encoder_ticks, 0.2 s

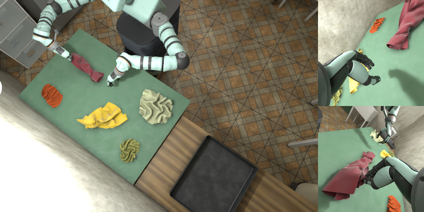R joints 98 58 -40 84 139 -101 -8, 628 -119 88, 0 5 -100, 3 100 5, 0, tips 13 28 103, 18 37 104, 4 34 103. L joints 122 87 -78 120 104 -73 64, 591 192 90, 0 0 -100, -93 37 0, 32, tips 13 -17 104, 18 -61 105, 4 -61 105. Torso joints 39. Base. Camera 797 667 1245, -20 -15 -97, -57 82 -1
3158,2704,1589,3004,3632,904,1957,0,13,28,103,18,37,104,4,34,103,3433,3043,1155,3409,3230,1219,2779,32,13,-17,104,18,-61,105,4,-61,105,39,0,0,2048

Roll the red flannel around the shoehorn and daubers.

3157,2704,1589,3006,3630,906,1960,0,17,58,88,14,17,91,4,27,98,3433,3043,1155,3409,3230,1219,2779,32,13,-17,104,18,-61,105,4,-61,105,39,0,0,2048
